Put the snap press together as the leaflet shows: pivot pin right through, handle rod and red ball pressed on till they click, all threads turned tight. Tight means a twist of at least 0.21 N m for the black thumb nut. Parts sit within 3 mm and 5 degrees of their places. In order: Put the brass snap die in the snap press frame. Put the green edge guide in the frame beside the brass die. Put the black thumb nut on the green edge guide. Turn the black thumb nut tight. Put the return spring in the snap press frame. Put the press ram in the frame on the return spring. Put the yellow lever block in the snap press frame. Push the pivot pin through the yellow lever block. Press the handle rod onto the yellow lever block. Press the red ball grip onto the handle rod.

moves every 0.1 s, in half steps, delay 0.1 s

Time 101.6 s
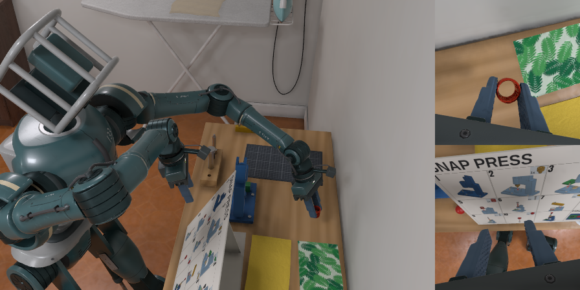C538 R483720483528596505503504400045e447651410 L579770515534591475442500418028e502703573

hold
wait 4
L498500498
hold
L500500500
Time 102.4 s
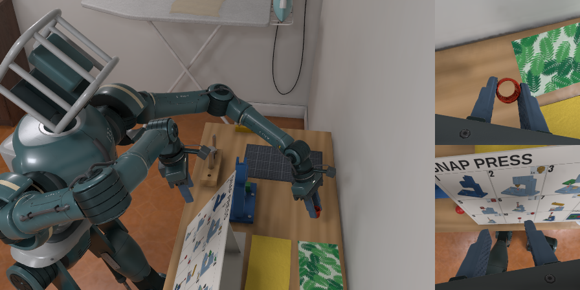C538 R483720483528596505503504400045e447651410 L579770515534591475442499418028e502703573

hold
hold
B498504506
B494512518
L501500504500500500500 B490520531
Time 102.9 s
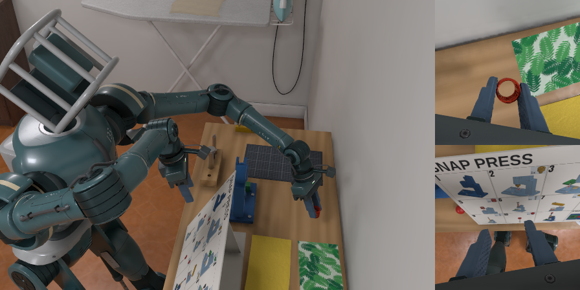C538 R483720484527596505504505400045e448651411 L579770516534591475443499418028e502703574

B487526540
B485530546
B485531548
B485529546
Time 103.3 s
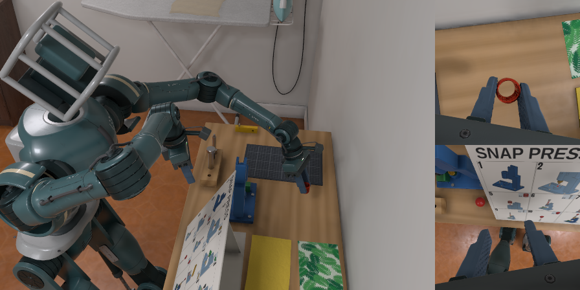C538 R483720505527596508515504401045e456651429 L574770548537591480452500412028e491702596

B486526542
L498500498 B490520532
B494513521
B497506509
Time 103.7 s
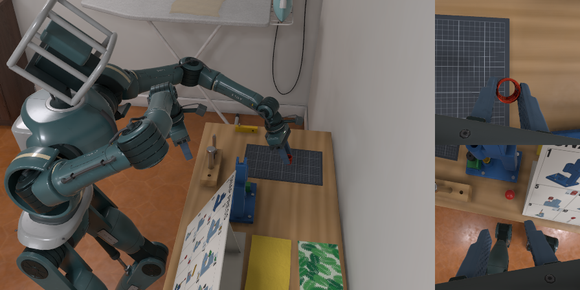C538 R479720529526596511527504404045e462651449 L565770583539591484463499407028e476703620

B499505507
B499510515
B497518527
B495525536
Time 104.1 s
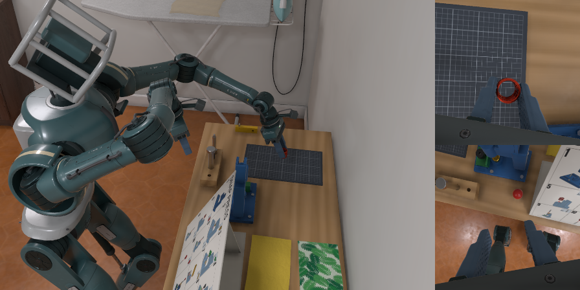C538 R479719534525596513530505405045e464651455 L562770591539591486467500406028e472702626

B493530543
B493532546
B493531544
B494529541
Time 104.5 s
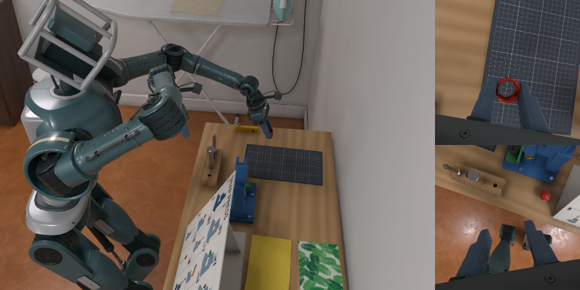C538 R475720557523596515542504409045e470651476 L551770624541591490479499402028e457703647

B495524534
B497517525
B498508513
hold
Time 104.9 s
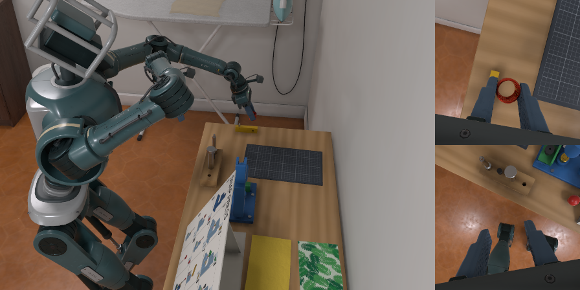C538 R469720577522596517551504414045e474651496 L538770651542591494489499401028e443703664

hold
hold
hold
hold
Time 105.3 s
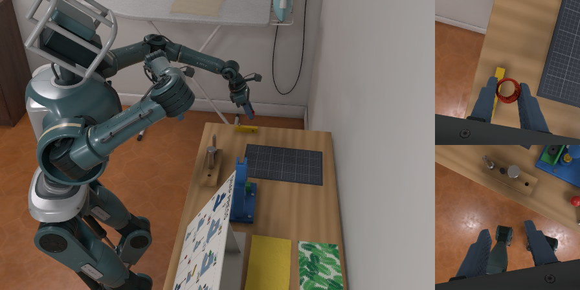C538 R469720577522596518551504414045e474651496 L537770652542591495489499401028e442703665

hold
L496486459500512500500
L489470417500524500500
L487464396500530500500
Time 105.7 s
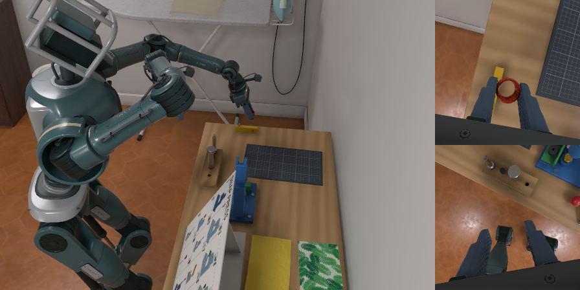C538 R469720577522596518552504414045e474651496 L537769649542591493486499401028e442702665

L486466394500534500500
L486470394500536500500
L487472398500538500500
L486474406500538500500
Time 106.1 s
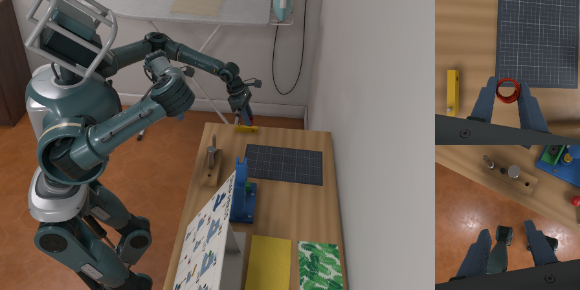C538 R469720577522596518552504414045e474651496 L534762626539591484463500407028e444700663

L486474406498538499500
L487476411498538501500e526490476
L486478412499538502500
L486478414500538500500
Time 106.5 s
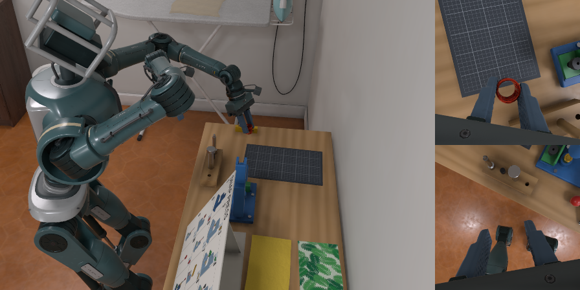C538 R469719577522596518552504414045e474651496 L531756606533591474438500421028e449698659

L487480417500538500500
L488478415498538499500
L486480412498538499500
L485480412500538500500
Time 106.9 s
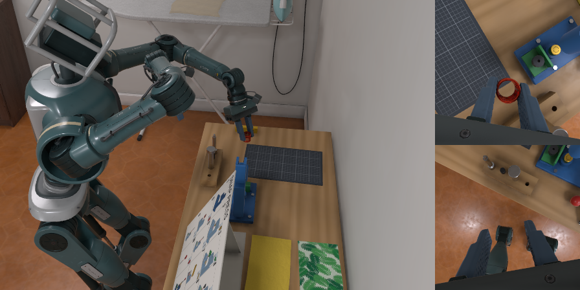C538 R469720577521596518552504414045e474650496 L528752588524591465418500442028e456698652

L485482410500536500500
L486484406498536499500
L485488404498536499500
L486500412500534500500
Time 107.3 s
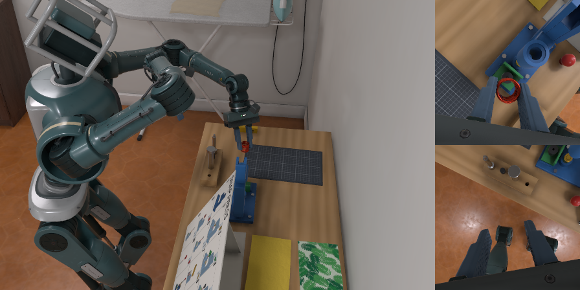C538 R469720577522596518552504414045e474650496 L525748568513591460405500468028e463697641

L489510426501528498500
L494510458500516500500
hold
hold
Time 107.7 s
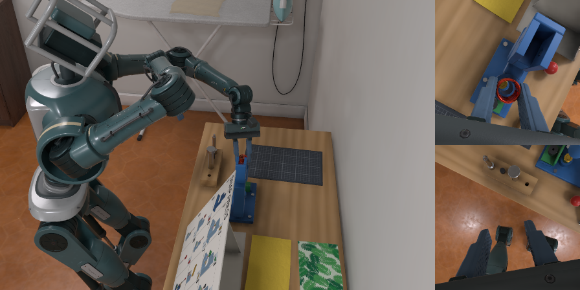C538 R469720577522596518552504414045e474650496 L523749552505591459401500487028e468699630

hold
L498504501501500498500
L498510501503500497500
L497510503
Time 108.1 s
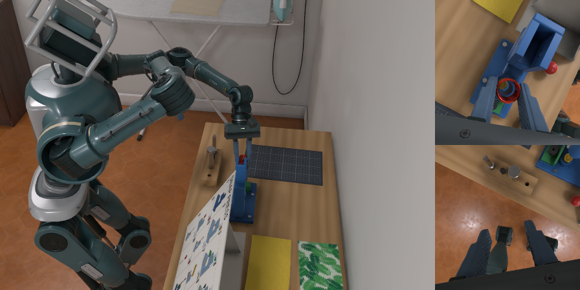C538 R469720577522596518552504414045e474650496 L523749553505591458401500488028e468699630

L499508502
L502510501
L500512500
hold
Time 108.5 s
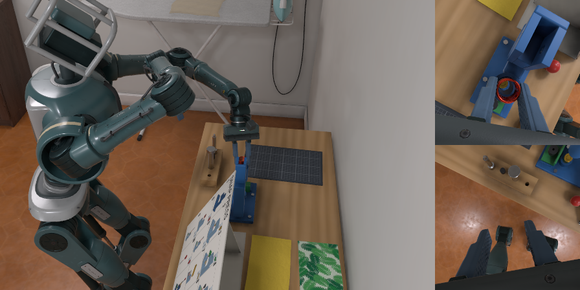C538 R469720577522596518552504414045e474650496 L522751553506591459401501487028e468700630

L500502500
hold
hold
L500500500500500500511
hold
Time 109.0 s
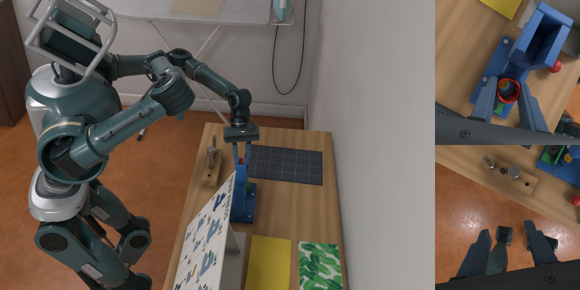C538 R469720577522596518552504414045e474650496 L522752553506591459401501487028e468700630

hold
hold
L499498502
L498486506
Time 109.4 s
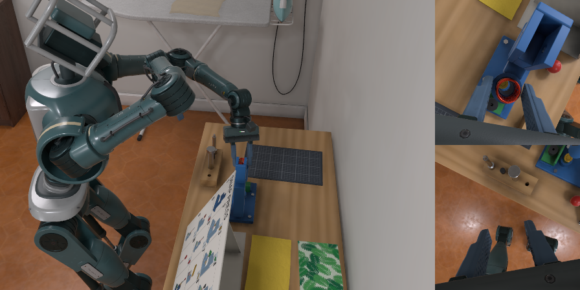C538 R469720577522596518552504414045e474650496 L522752553506591459401501487039e468700630

L498470512
L498454520
L498448529500498500500e493466525
L499462546500490500500
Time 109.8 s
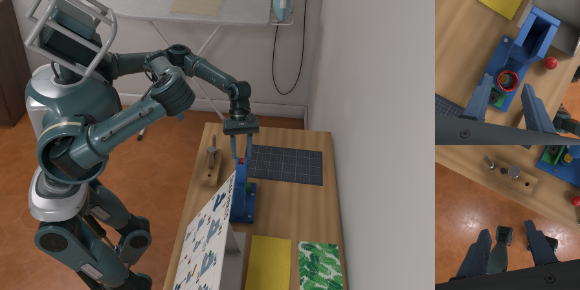C538 R469720577522596518552504414045e474650496 L522745556507591459401501487039e467697633

L500484563500482500500
L502504584500474500500
R502500501500502500500 L504520599500468500490
R517502505499516504500 L505530602499464502500
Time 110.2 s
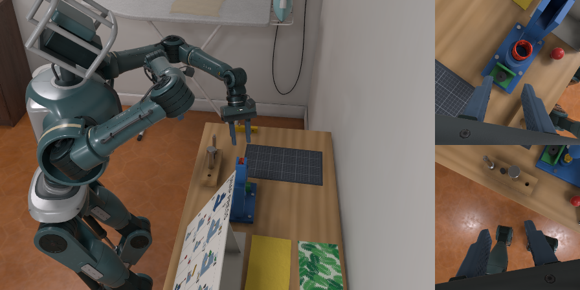C538 R469719577522596518551504414045e474651496 L522743571513591461404502472038e462694643

R532508512497530510500 L505532604499462502500
R544526515496540513500 L505534602500462500500
R547544516496544513500 L504534597500462500500
R547554516498548514500 L504536593500462500500
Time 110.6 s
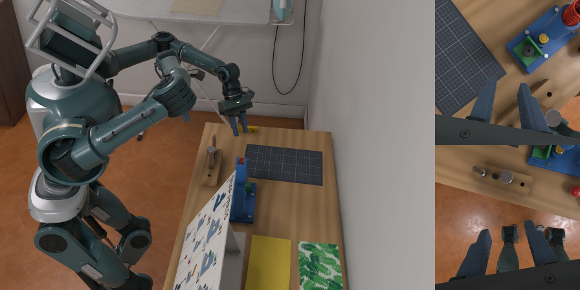C538 R477723579518598511530505405045e475654500 L523749594523591465416501446029e452696657

R547558516498550514500 L504536591500462500500
R547564516497550516500e512538537 L506536592500460500500
R547566518497550516500e511544539 L506536592500462500500
R547570518496548513500 L505538595500462500500
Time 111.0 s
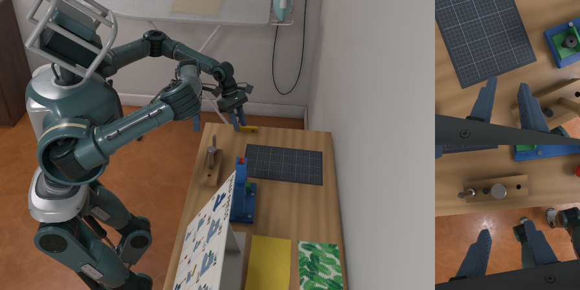C538 R487736583509600504492505400045e477662508 L524757613532591473435501424029e443698665

R543574517497540511500 L505540595500462500500
R534572512499532510500 L506542598500460500500
R524562509500524506500 L506544598500462500500
R513536506499512502500 L508548600500464500500
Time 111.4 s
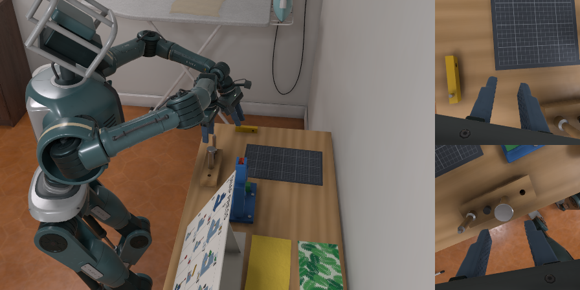C538 R495752586500600500464500407045e479674515 L525766634539591483459500409029e436701669

R504512501 L509552597500466500500e491510503
L511552583502470501500
L513550562502474501500
L509532534500486500500
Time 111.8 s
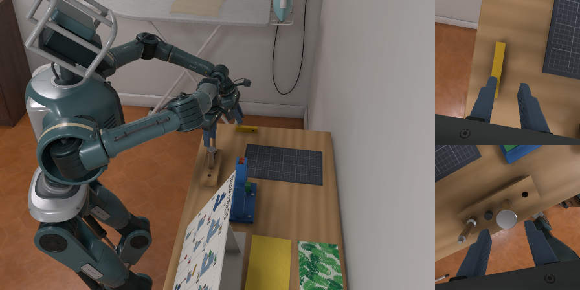C538 R496755586500600500461500408045e480678517 L527777654541591493482500402029e434704670

hold
hold
hold
hold
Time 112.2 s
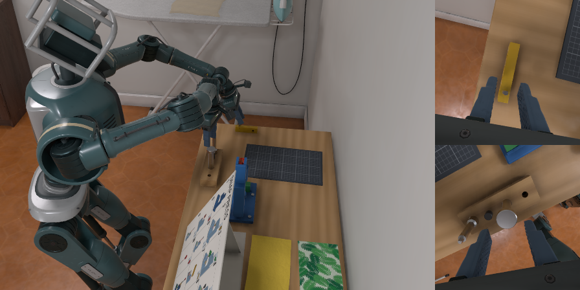C538 R496755586500600500462500408045e480678517 L528780656542591494486500401029e435705669

hold
R504508499
R507518498
R506528500
R502534501
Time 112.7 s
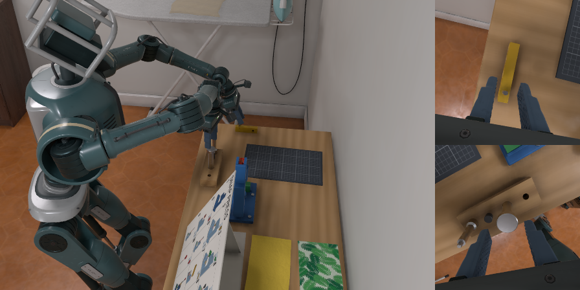C538 R497758586500600500462500408045e480679517 L528780656542591494486500401029e435705669

R500536500
R500532500500502500500
R500524500
R500516500
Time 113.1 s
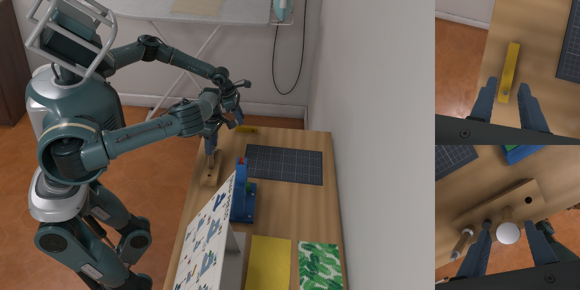C538 R497765586500600500461500408045e480683518 L528780656542591494486500401029e435705669

hold
R500504500
R500502500500500500460
R500500500500500500460
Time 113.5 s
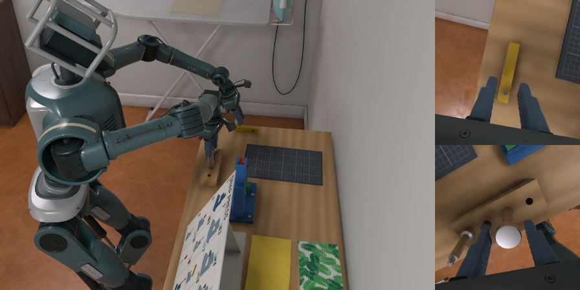C538 R497766586500600500461500408045e480685518 L528780656542591494486500401029e435705669

R500500500500500500460
R500500500500500500466
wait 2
R500498500
R500488500
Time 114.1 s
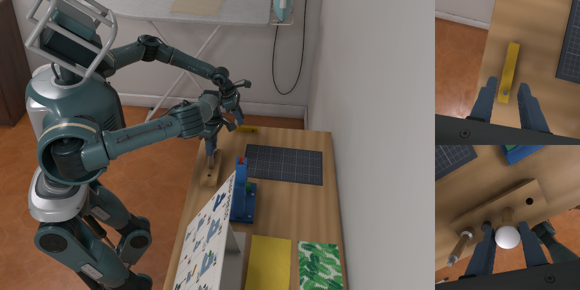C538 R497766586500600500461500408031e480685518 L528780656542591494486500401029e435705669

R500474500
R500456500
R501442498
R504434495499502502500
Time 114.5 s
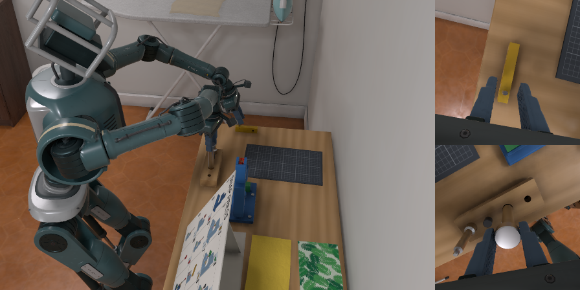C538 R497760586500600500461500408031e480682518 L528780656542591494486500401029e435705669

R510430488499506502500e496458484
R518420476500510500500e497450474
R525412466500514500500e499450462 L500500500
R534410456500520500500e499454456
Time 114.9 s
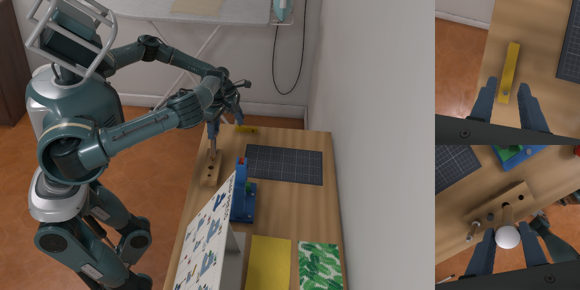C538 R500744582500600500456500410031e480673514 L528780656542591494486500401029e435705669

R541416446500524500500e497456453
R548422437500528500500
R549432433500530500500
R553444428500532500500
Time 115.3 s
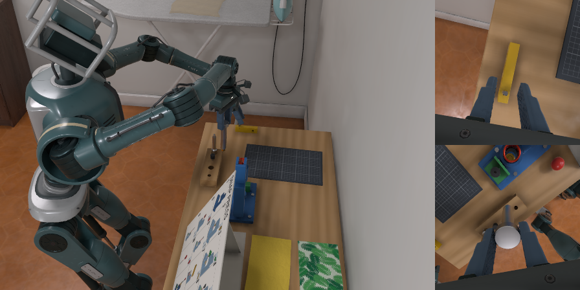C538 R509726570499600500440500420031e479664503 L528780656542591494486500401029e435705669

R556456425498534499500
R552480432498532499500
R542500444500526500500
R524508468500514500500
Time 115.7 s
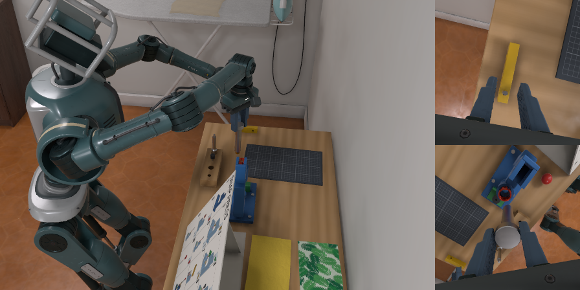C538 R520719555499600500422500437031e479661494 L528780656542591494486500401029e435705669

hold
R500498500
hold
R500498500
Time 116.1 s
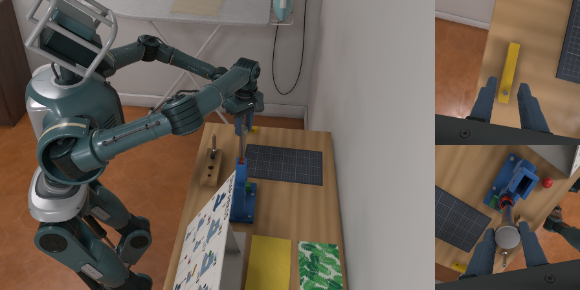C538 R522720552500600500420500440031e480661491 L528780656542591494486500401029e435705669

hold
R500502500501500498500
R502506499
R505508497501500498500
R502508499
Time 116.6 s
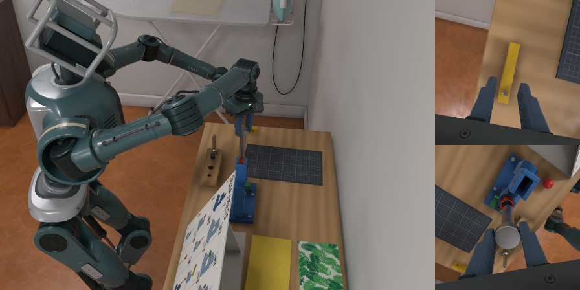C538 R522721552500600500420500440031e480662491 L528780656542591494486500401029e435705669

R500508500
R499508502
R499516502
R500526500
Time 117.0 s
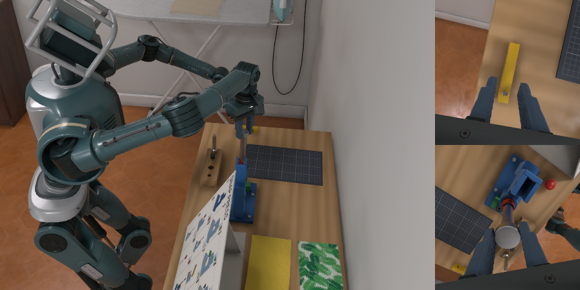C538 R523723552501600500420501440031e480663490 L528780656542591494486500401029e435705669

R500524500
hold
R498500499
hold
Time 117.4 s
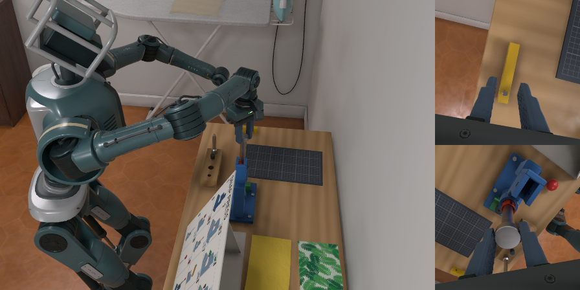C538 R523728552501600500420501440031e481665490 L528780656542591494486500401029e435705669

hold
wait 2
R501498498
hold
hold
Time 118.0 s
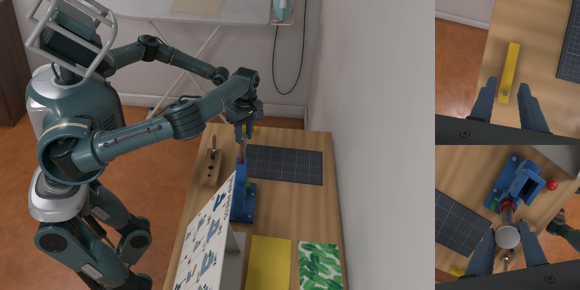C538 R523727552501600500420501440031e481664490 L528780656542591494486500401029e435705669

R500498500
hold
R500502500
R500524500
R500548500e506516502 L502504501
R500560500e508522502 L509524498
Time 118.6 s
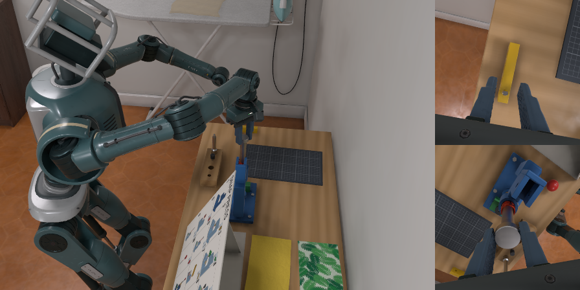C538 R523730552501600500420501440031e481665490 L528780656542591494486500401029e435705669

R499560502e508524502 L516542496
R500560500e508526502 L518546497
R500556500e508528502 L515534498
R500540500e506522502 L509522498
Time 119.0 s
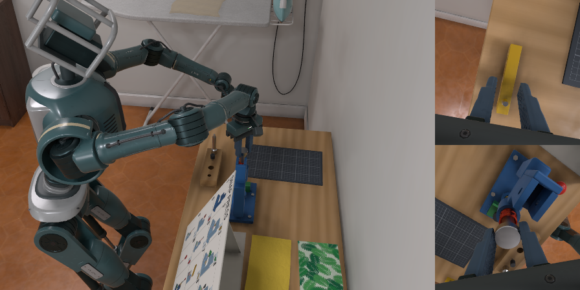C538 R523743552501600500420501440031e483671490 L531787656542591494486500401029e438709666

R500520500e502508501 L507512498
R500506500
R500504500500500500511 L501504498500500500471
L500502500
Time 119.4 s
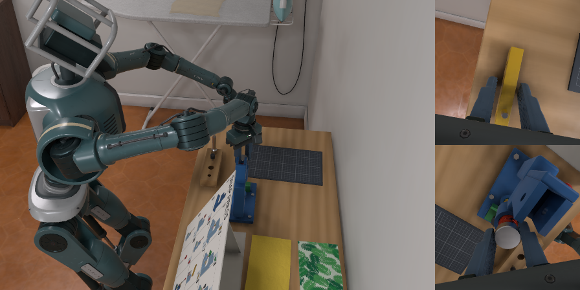C538 R523749552501600500420501440031e484674491 L533790656542591494486500401029e440711664

hold
hold
hold
hold
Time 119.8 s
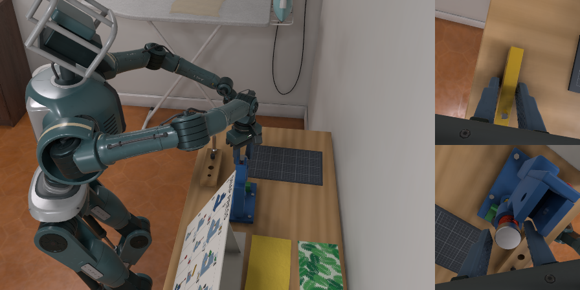C538 R523749552501600500420501440042e484674491 L533790656542591494486500401019e441711664

hold
hold
R500498500 L500498500
R500484500 L500484500
R500468500 L501470498
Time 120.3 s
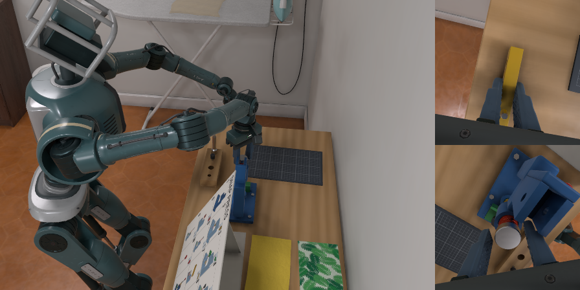C538 R523749552501600500420501440042e484674491 L532790656542591494486500401015e441711664

R498450499 L497454480500508500500
R496442501502502501500 L493446460500518500500
R479452508510506503500 L492440437500526500500
R457474517519512508487 L492438421498530499500
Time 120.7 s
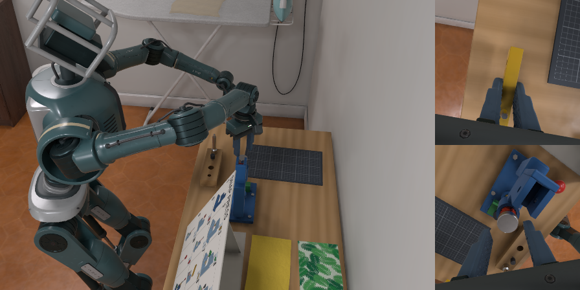C538 R522738552500600502420501441042e482669490 L532781650541591491477500403015e439707666

R441498524528518512500 L491440410498534499500
R430516531535524515500e498510445 L492444408500536500500
R423526535539526518500e497518441 L492446408500536500500
R421530535540528518500 L491448410500538500500
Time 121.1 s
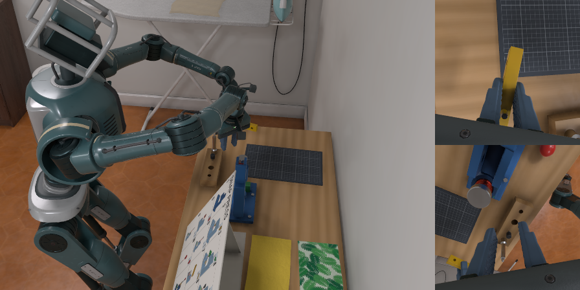C538 R509739558494597524411506454029e482669480 L530769631537591481453500411015e440703666

R423536535542528519500 L493450412498538499500
R427540535541526516500 L494454417498536499500e527484481
R430544533539526516500 L493456419500536500500e530482478
R433546530535524515500 L493456419500538500500e528484477
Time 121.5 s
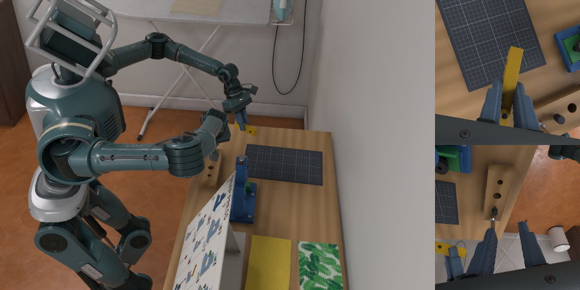C538 R492747566490584554403505475029e481676469 L528758612530591471431500428015e444700663

R445548523528518512500 L491458418500538500500e531490472
R461546518520512510500 L493456419498536499500e535488467
R480530511511506505500 L493458419498536499500e536486463
L493458419500538500500
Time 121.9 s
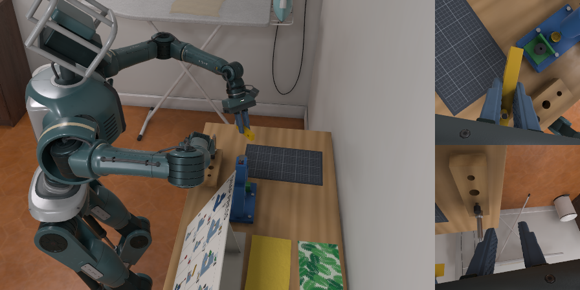C538 R482757570491571569401500487029e482682466 L527749594521591464414500450015e451697657

L491458418500536500500
L490458414498536499500
L492460414498536499500
R500500500 L493458412498536499500
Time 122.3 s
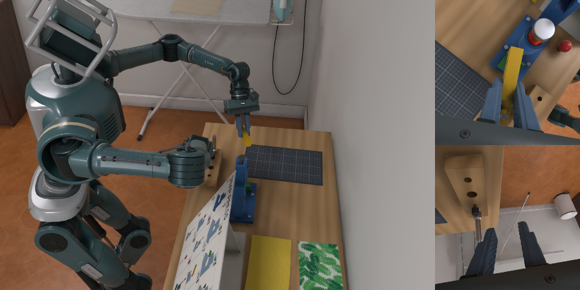C538 R482757571491571570401500487029e482683467 L525741576510591459403500475015e460694647

L492460408500536500500
L490464407500536500500
L490476416499534498500
L492490429498530499500
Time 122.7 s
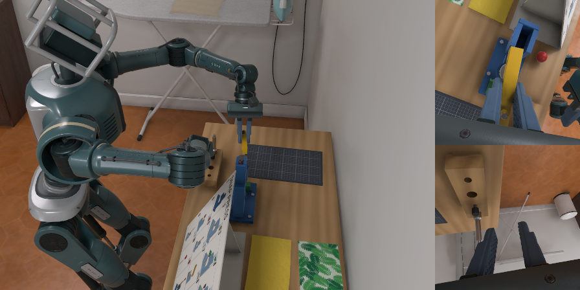C538 R482757571491571570401500487029e482682467 L523733556499591458400500503015e468691632

L496498459500516500500
hold
hold
L501498502498500499500
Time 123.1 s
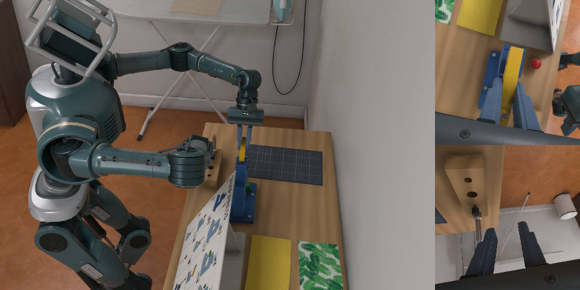C538 R482757571491571570401500487029e482682467 L522732549495591459401500513015e471691623

hold
hold
L498498499502500501500
L498500499
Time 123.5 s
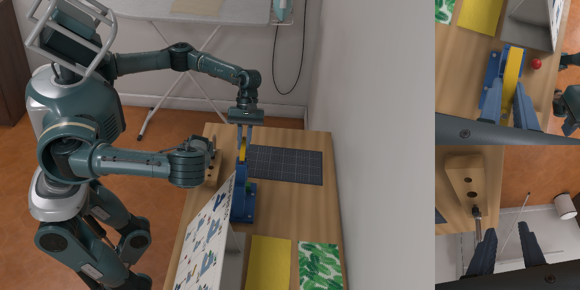C538 R482757571491571570401500487029e482682467 L522732549495591458401500513015e471691623

L500502500501502502500
L500504500
L498508499500500500500
L498512499
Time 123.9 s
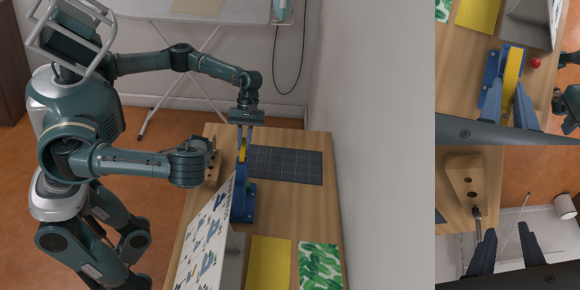C538 R482757571491571570401500487029e482682467 L522733549493591459401499514015e471691622

L499508502
hold
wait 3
L500508500
L500520500
